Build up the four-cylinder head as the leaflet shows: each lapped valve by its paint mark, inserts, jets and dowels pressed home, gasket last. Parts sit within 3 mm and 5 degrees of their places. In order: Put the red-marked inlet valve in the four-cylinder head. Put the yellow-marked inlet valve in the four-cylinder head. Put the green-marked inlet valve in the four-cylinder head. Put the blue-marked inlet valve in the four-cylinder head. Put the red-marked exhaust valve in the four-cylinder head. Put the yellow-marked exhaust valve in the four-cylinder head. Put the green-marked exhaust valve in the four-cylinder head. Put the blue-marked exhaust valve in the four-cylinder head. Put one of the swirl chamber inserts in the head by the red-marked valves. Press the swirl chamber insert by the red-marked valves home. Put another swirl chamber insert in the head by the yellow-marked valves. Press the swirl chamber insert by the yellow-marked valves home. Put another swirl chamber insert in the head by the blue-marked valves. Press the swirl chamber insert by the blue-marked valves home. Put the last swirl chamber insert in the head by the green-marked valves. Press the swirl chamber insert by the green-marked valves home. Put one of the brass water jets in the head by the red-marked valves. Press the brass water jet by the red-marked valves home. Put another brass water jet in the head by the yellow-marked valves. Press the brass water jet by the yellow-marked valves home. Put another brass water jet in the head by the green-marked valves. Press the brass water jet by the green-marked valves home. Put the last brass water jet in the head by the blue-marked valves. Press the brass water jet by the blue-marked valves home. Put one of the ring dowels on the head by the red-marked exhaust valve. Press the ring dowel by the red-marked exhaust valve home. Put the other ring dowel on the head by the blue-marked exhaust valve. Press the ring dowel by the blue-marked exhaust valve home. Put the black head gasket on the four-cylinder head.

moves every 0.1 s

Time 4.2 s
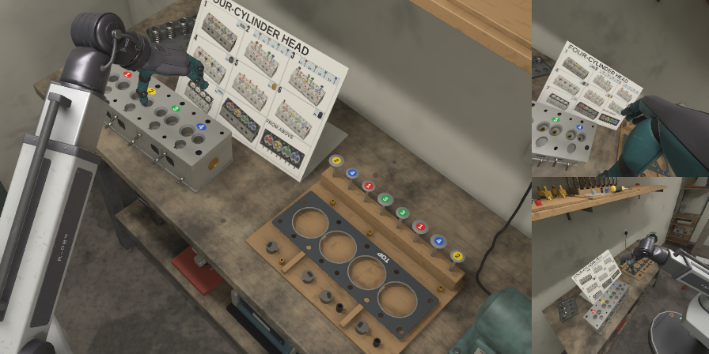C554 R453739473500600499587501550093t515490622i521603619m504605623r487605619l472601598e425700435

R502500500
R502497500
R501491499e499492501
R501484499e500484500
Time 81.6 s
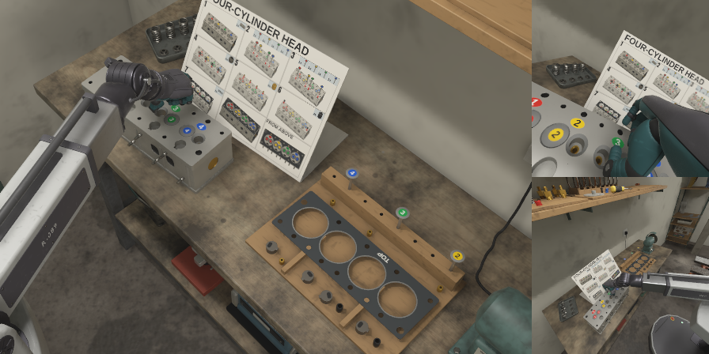C554 R447789508489598515574498567019t517521605i517575606m506536586r492531578l482532570e424739456

R548498469500502500500
R549499469500502500500
R548499469500503500500
R548499469
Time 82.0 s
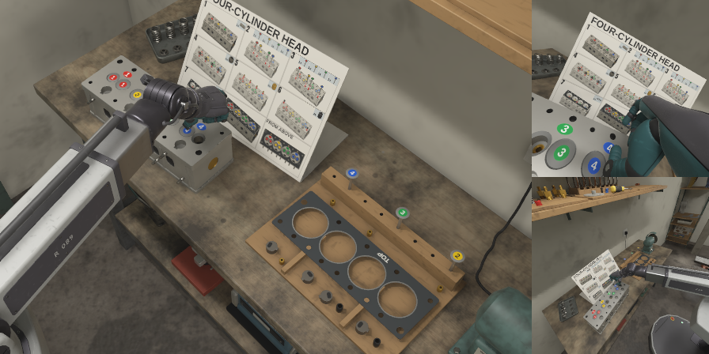C554 R465788496489598516576498565019t517521605i517575606m506536586r492531578l482532570e440738445

R548498469499502500500
R549499468499502500500
R548499469500503500500
R548499469500503500500
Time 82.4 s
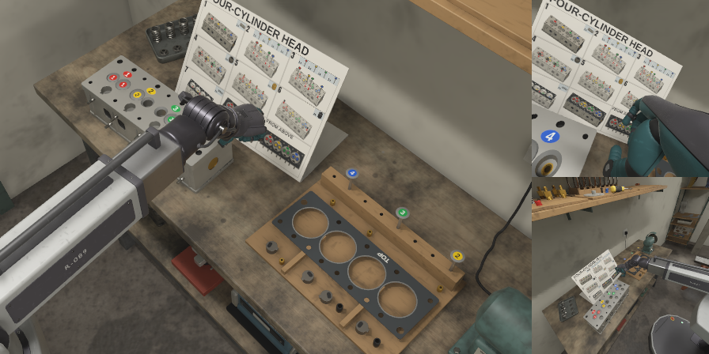C554 R487788481489598516578498563019t517521605i517575606m506536586r492531578l482532570e456738435

R548499469
R549500468500502500500
R548500468500503500500
R548500468
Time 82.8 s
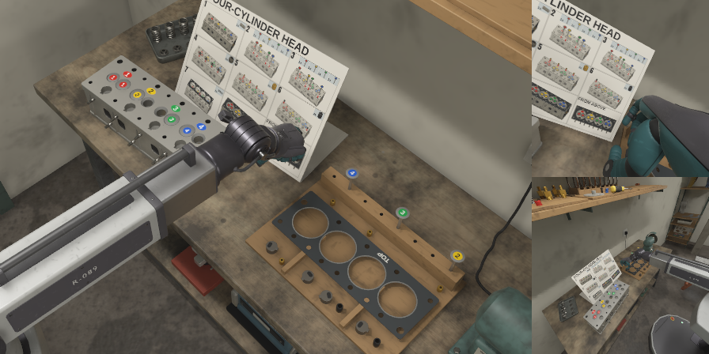C554 R508788467489598516580499560019t517521605i517575606m506536586r492531578l482532570e473738424

R548499469499502500500
R548499469500503500500
R548500469500503500500
R548501469
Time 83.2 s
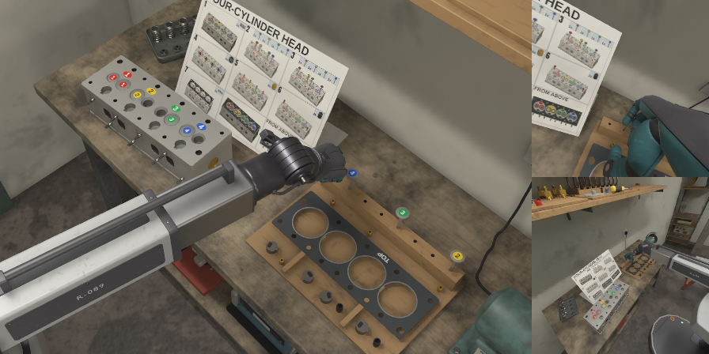C554 R528788454489598517582499558019t517521605i517575606m506536586r492531578l482532570e490738415

R548500469500502500500
R548500469500503500500
R548500468
R548501468499502500500
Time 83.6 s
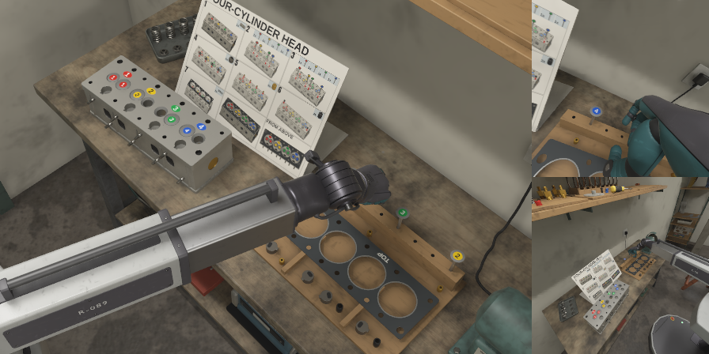C554 R549788441489598517583500556019t517521605i517575606m506536586r492531578l482532570e508738404

R547501469500502500500
R548501469500502499500
R548501469500503499500
R547502469
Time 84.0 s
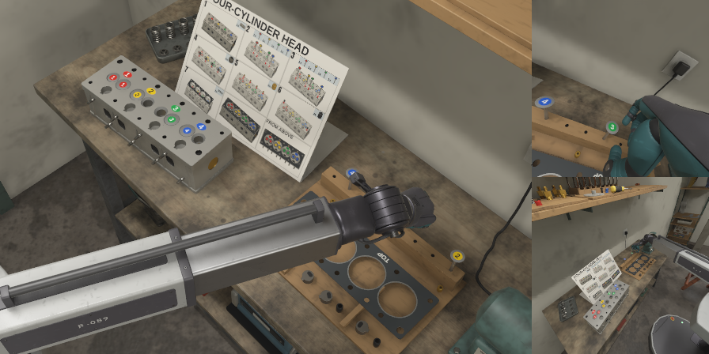C554 R569788428489598518585500553019t517521605i517575606m506536586r492531578l482532570e527738394

R547502469500502500500
R547503469500502500500
R546503470500502500500
R539504475
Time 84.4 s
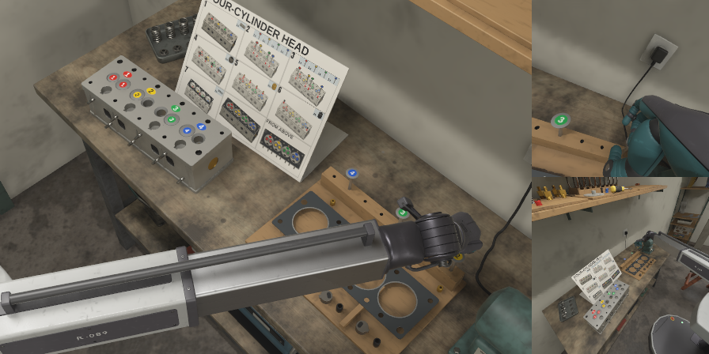C554 R589790415489598518586500551019t517521605i517575606m506536586r492531578l482532570e546739384

R530505481
R518505488500501499500
R509504494
hold
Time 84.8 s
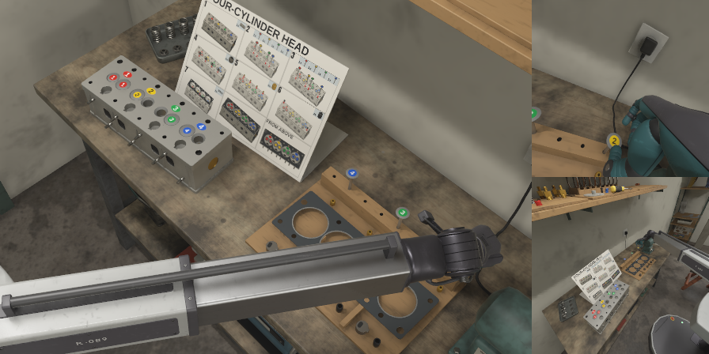C554 R596792410490598518586500550019t517521605i517575606m506536586r492531578l482532570e554741379

hold
hold
hold
hold
R499500501
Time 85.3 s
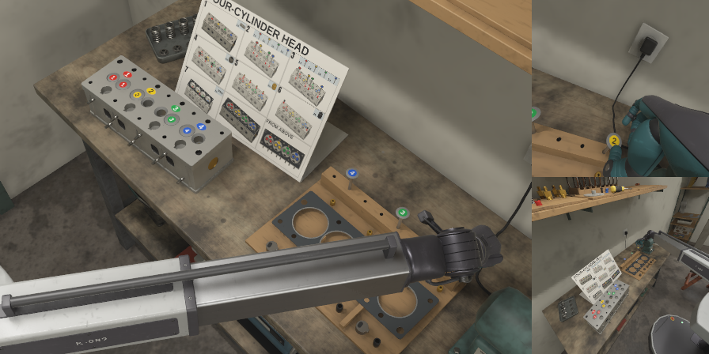C554 R596792410490598518587500550019t517521605i517575606m506536586r492531578l482532570e554741379

hold
hold
hold
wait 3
R499507499
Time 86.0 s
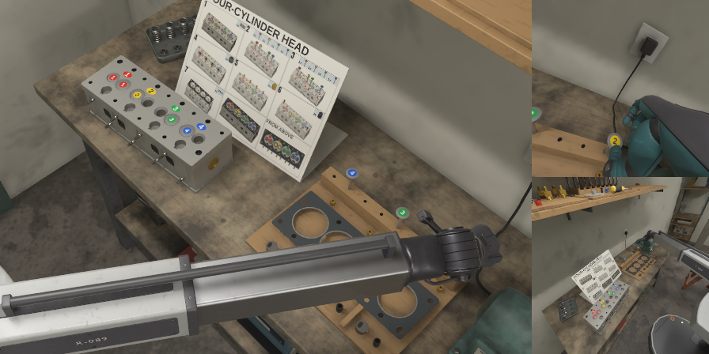C554 R595792410490598518587500550019t517521605i517575606m506536586r492531578l482532570e554741379

R497514499
R498513500
R500508500
R500504500
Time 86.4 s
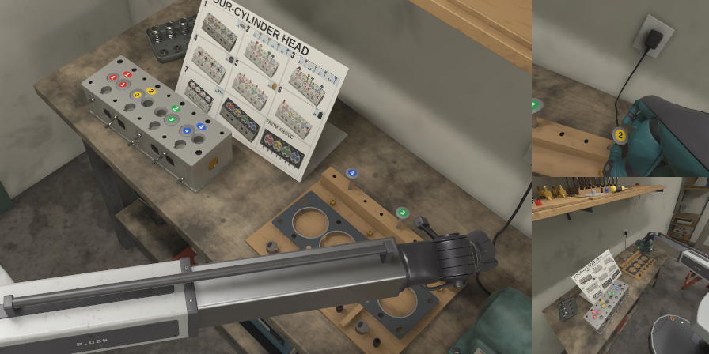C554 R595797410490598518587500550019t517521605i517575606m506536586r492531578l482532570e553746379

hold
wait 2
Rt500503499i500496499
Rt500505499i500495499
Ri500495500
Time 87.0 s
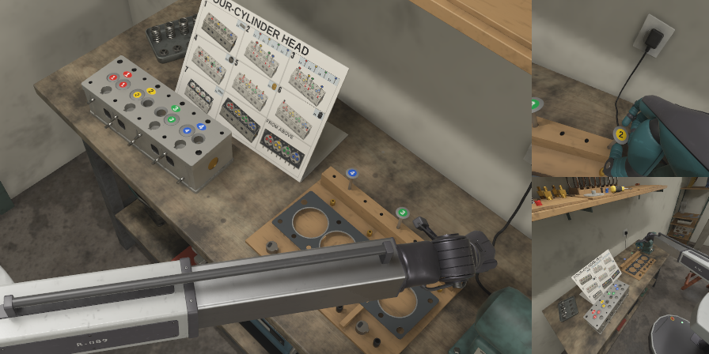C554 R594797410490598518587500550016t517523604i517572605m506536586r492531578l482532570e553746379

Rt500504500i500495500
Ri500495500
Ri501495499
Ri500498500
Rt500500499i500498499m500500499r500500499
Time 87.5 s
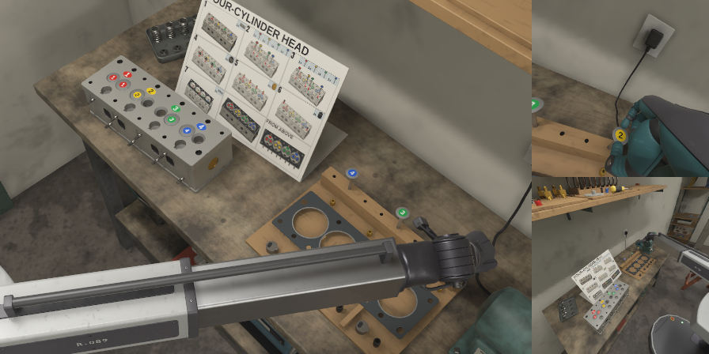C554 R594797410490598518587500550010t517527604i518567605m506536586r492531578l482532570e553746379

Rt500502498i500497498m500498496r500499496l501499496
hold
Rt501504499i501495498m500498496r500499496l502499496
Rm501498496r500499496l501499496
Rm501499496r500499496
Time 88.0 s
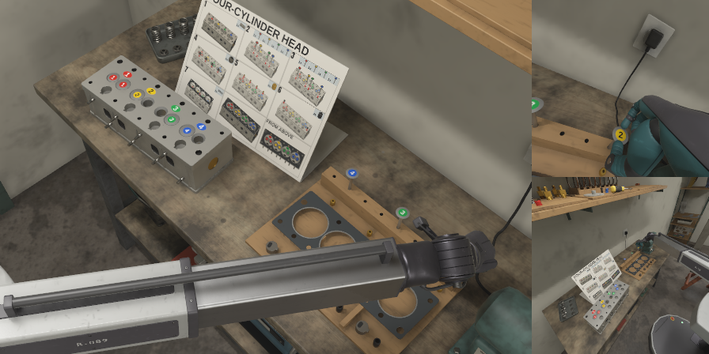C554 R594797410490598518587499550006t518528604i518565604m506534581r492530574l483531565e553746379

Rt500504499i500496499m500499496r500499496l501499496
Rm500499496r500499496l501500497
R501496500m500499496r500499496l501500497
R501489500
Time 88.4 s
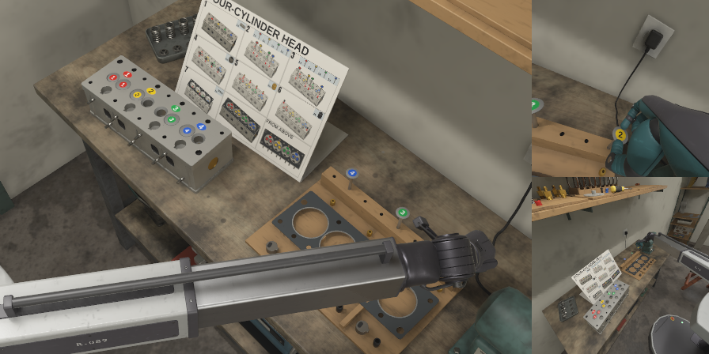C554 R595796410490598518587499550004t518529604i518564604m507532576r492529569l483530561e553745379

R500482500m500500497r500500496
R499479500
R499479500
R500480500
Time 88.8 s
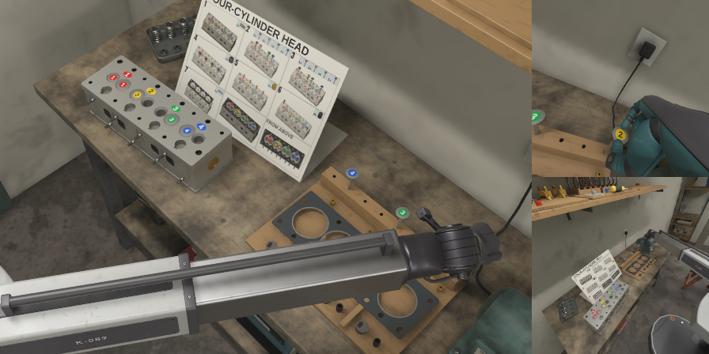C554 R594789410490598518587499550004t518530605i518564604m507532574r492529567l483530559e553738379

R495483504
R485485510
R472487517
R462488523500499500500
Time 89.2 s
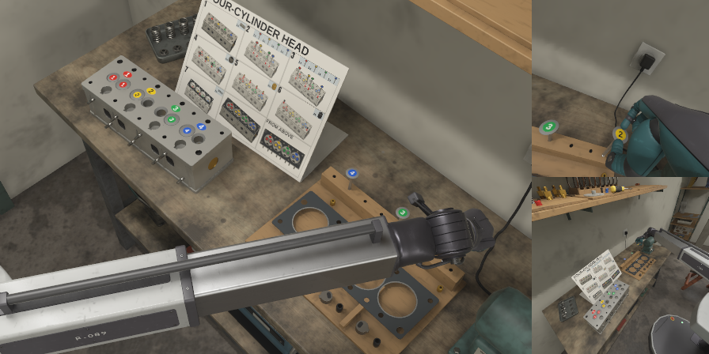C554 R588781414490598518587499550004t518530604i518565605m507532573r492529567l483530559e546732382

R456490528
R454491529500498501500
R453491530
R454492529500498500500
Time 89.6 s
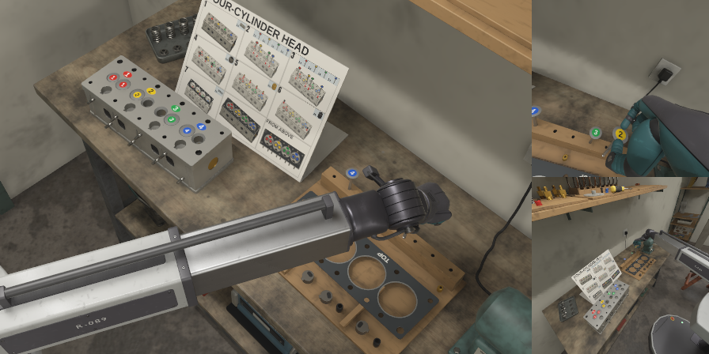C554 R568777427490598518586500552004t518530604i518565605m507532573r492529567l483530559e528729392

R454493529t499501499i501495498m500500499r499500498l500501500
R453493529501498500500
R453493529
R454494530501498501500
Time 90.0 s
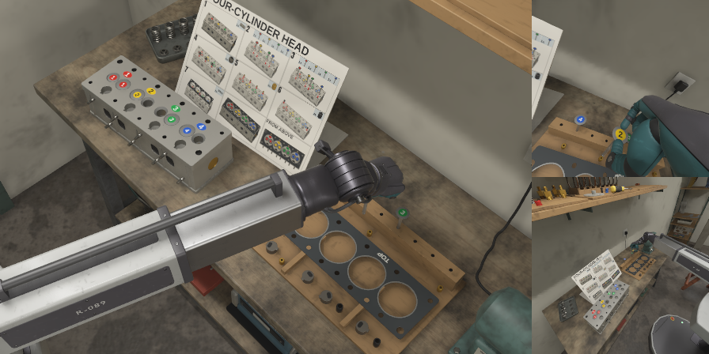C554 R548774439490598518584498554004t518530604i518564605m507532573r492529566l483531558e509727402

R454495530
R453495530500498500500
R453494529500498500500
R454495529501498500500
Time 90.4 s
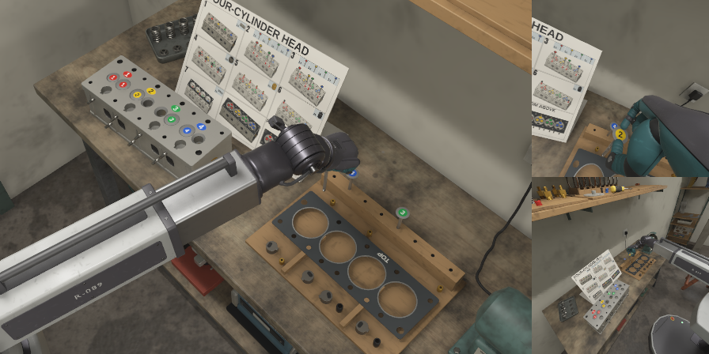C554 R528772452490598518583498555004t518530604i518564605m507532573r492529566l483531558e490725411

R454496529501498501500
R453496529501498501500
R454496529501498500500
R454496529500498500500
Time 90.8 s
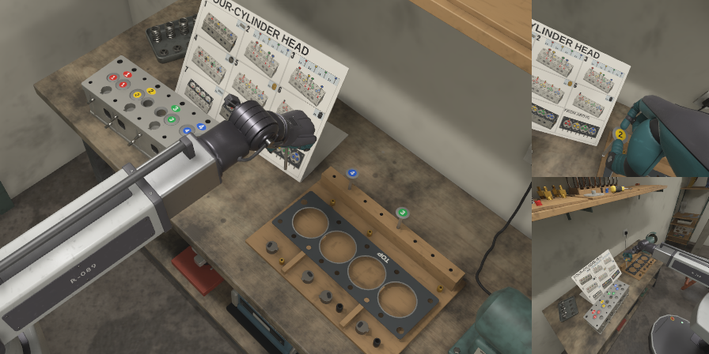C554 R507770465490598519582497558004t518530604i518564605m507532573r492529566l483531558e473724420

R454496529500498500500
R453496530501498501500
R454497529501498501500
R455497528
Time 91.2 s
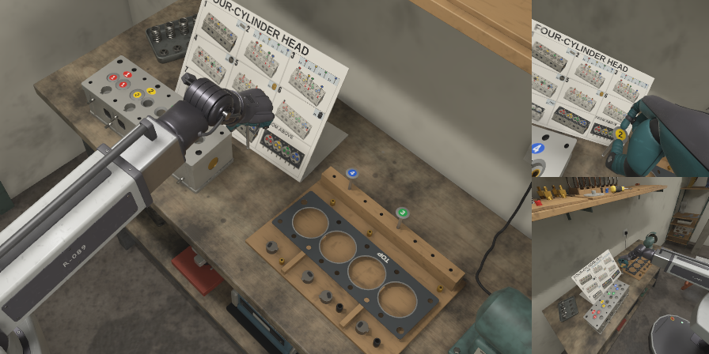C554 R487769478490598519580497559004t518530604i518564605m507532573r492529566l483531558e456723430

R454498529501498500500
R454498529501498500500
R454498529
R454498529501498501500
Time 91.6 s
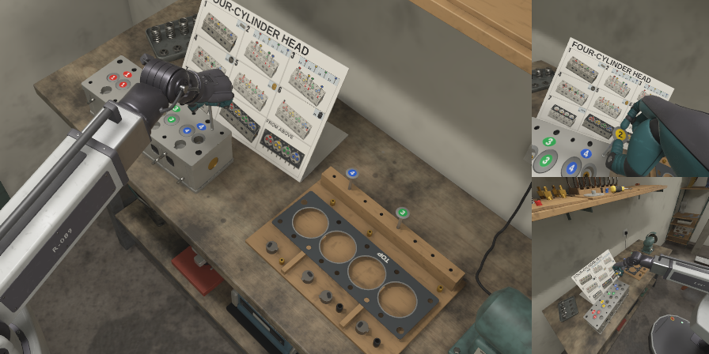C554 R466768491490598519579496561004t518530604i518564605m507532573r492529566l483531558e439722440

R454499529
R454500529500498501500
R455501529500498500500
R455502528
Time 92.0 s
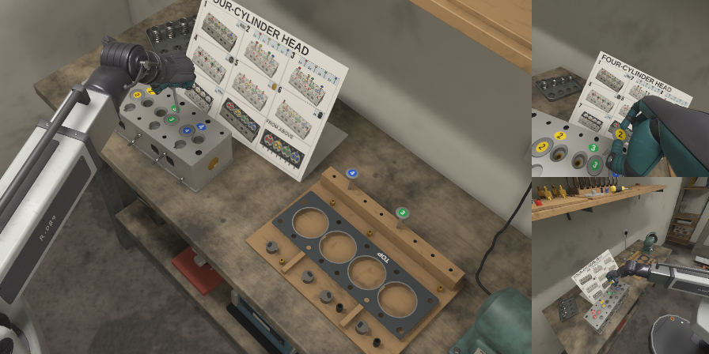C554 R446768503490598519578496563004t518530604i518564605m507532573r492529566l483531558e423722450

R459503525501499501500i501494497r500501498
R466504521
R478504515501499500500
R488504508
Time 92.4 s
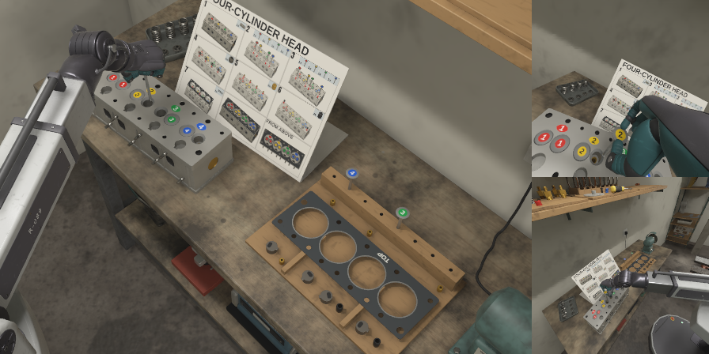C554 R431770513490598519577496564004t518529604i518564605m507532573r492530566l483531558e411724458

R496503503
hold
hold
hold
hold
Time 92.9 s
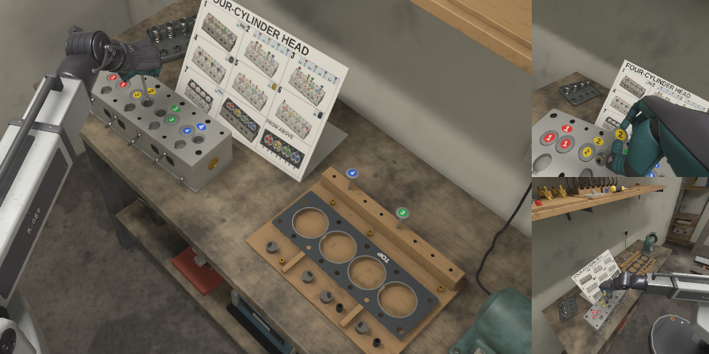C554 R429770514490598520577495564004t518529604i518564605m507532573r492530566l483531558e410725459

hold
R503500499
hold
R502499499
hold
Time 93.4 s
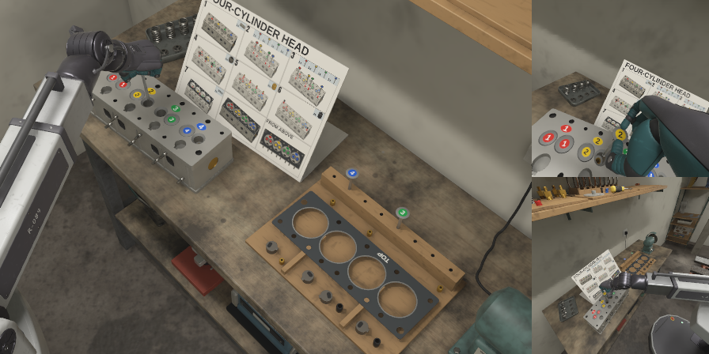C554 R430770513490598520577495564004t518529604i518564605m507532573r492530566l483531558e411725458

hold
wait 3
R501508499499500501500
R500517499499500502500
R500519499
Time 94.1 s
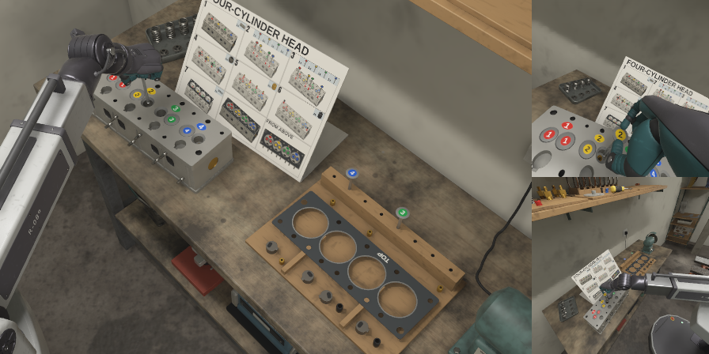C554 R430774513488598519577497564004t518529604i518564605m507532573r492530566l483531558e411727459

R501516499
R501511499
R501507500
R501503500
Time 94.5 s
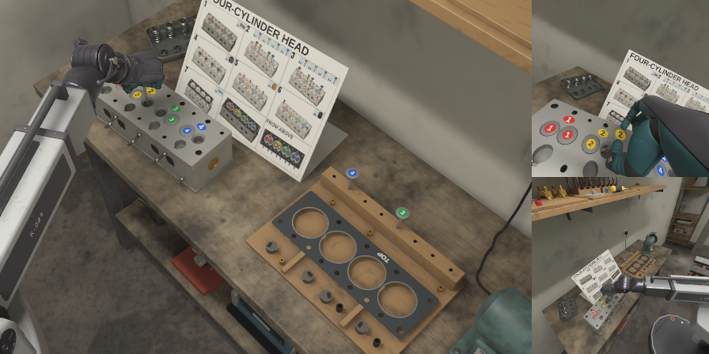C554 R429779513488598519577497564004t518529605i518564605m507532573r492530566l483531558e411732459

hold
hold
R502508499
R502517499
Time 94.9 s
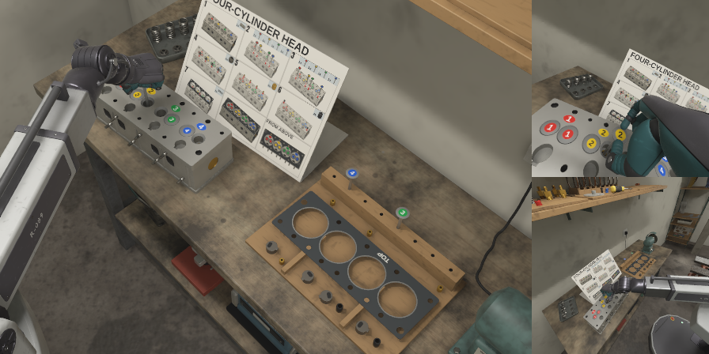C554 R429781513488598519577497564004t518529605i518564605m507532573r492530566l483531558e411733459

R501523500
R501525500
R501524499
R502520499
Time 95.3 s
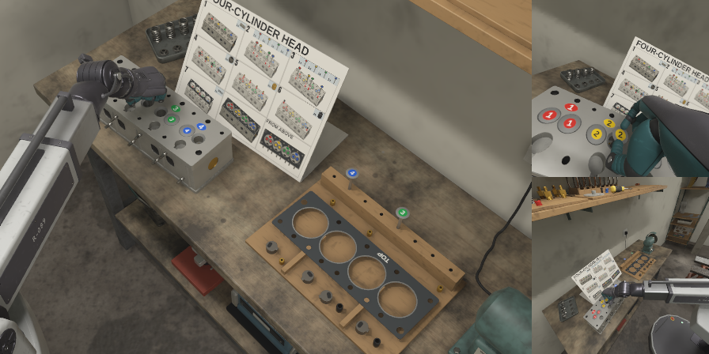C554 R429790513488598519577497564004t518529605i518564605m507532573r492530566l483531558e411741459

R502512499
R501507499
hold
hold
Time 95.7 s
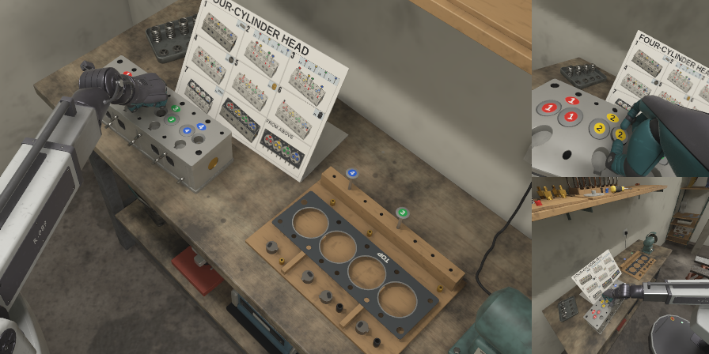C554 R429795513488598519577497564004t518529605i518564605m507532573r492530566l483531558e411745459

hold
R502500500t500501500i501497499r500500499
Rt499500500i500499500r500500501l500500501
Rt500499500i500501500r499500500l499500500
R501499499r500500499l500500499
Rt500498500i500502500r500500499l501500500
